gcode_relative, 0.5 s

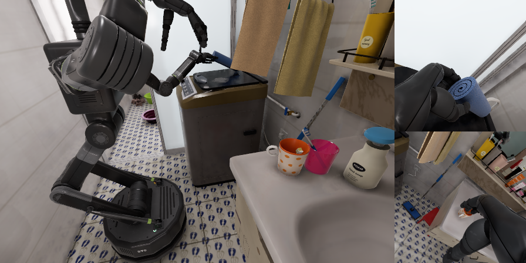R 355 -225 1197, 0 0 -100, 100 0 0, 96, tips 15 -12 123, 21 106 124, 4 106 125, -13 107 122, -28 104 102. L 646 573 1018, 94 20 -28, 21 -98 0, 33, tips 15 -25 124, 21 -75 125, 4 -71 125, -12 -65 121, -28 -69 110. Camera 308 -815 1251, 9 85 -52, 98 -16 -8

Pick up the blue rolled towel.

T2 G91 G1 X-12.7 Y-2.5 Z-21.4 A-2.5 B11.5 C-0.4 S18.2
T2 M100 (ring) 0.0 1.4 0.0
